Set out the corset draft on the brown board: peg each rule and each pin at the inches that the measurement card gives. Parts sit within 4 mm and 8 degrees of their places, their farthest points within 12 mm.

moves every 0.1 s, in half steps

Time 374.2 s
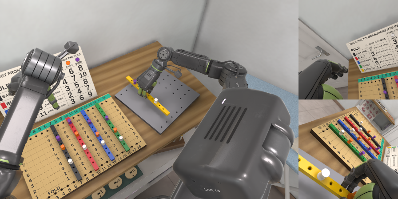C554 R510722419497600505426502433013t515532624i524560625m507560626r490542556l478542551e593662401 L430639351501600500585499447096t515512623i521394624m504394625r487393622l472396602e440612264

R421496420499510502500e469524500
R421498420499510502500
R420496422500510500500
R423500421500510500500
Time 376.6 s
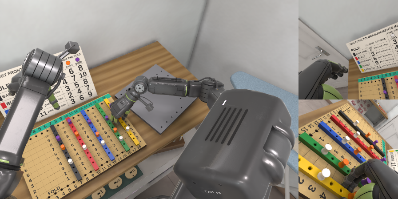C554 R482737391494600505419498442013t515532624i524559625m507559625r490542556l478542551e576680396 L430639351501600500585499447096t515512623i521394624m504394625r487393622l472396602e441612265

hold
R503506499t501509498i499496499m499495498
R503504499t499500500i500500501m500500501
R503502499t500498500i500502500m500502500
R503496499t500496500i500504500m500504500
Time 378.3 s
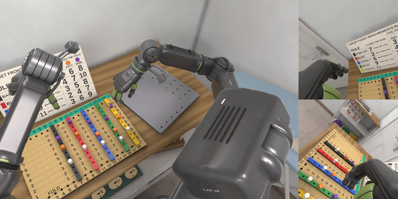C554 R491683386495600506419499442027t515526624i524568625m507568626r490539566l479539559e581660405 L430639351501600500585499447096t515512623i521394624m504394625r487393622l472396602e441612265

R565424452
R565430452
R555444460
R539460470
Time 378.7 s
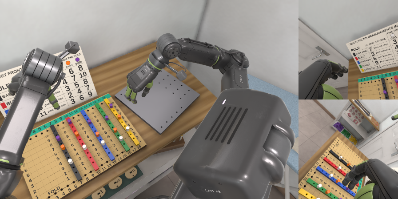C554 R504670377495600506419499442027t515526624i524568625m507568626r491540566l479539559e591650406 L430639351501600500585499447096t515512623i521394624m504394625r487393622l472396602e441612265

R519478483
hold
R499498497
hold
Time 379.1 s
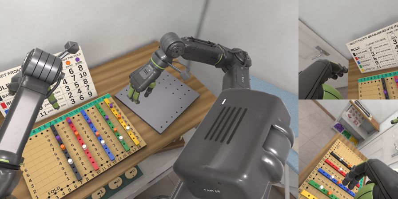C554 R505668376495600505419499442027t515526624i524568625m507568626r491540566l479539559e592648406 L430639351501600500585499447096t515512623i521394624m504394625r487393622l472396602e441612265

hold
hold
hold
hold
hold
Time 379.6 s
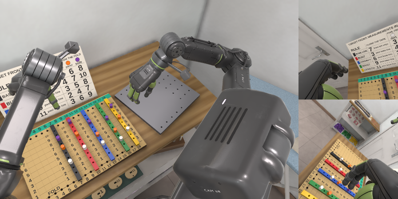C554 R505668376495600505419499442027t515526624i524568625m507568626r491540566l479539559e592648406 L430639351501600500585499447096t515512623i521394624m504394625r487393622l472396602e441612265

hold
hold
hold
hold
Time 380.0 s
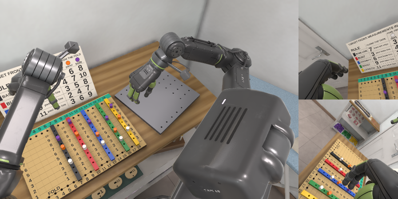C554 R505668376495600505419499442027t515526624i524568625m507568626r491540566l479539559e592648406 L430639351501600500585499447096t515512623i521394624m504394625r487393622l472396602e441612265

done
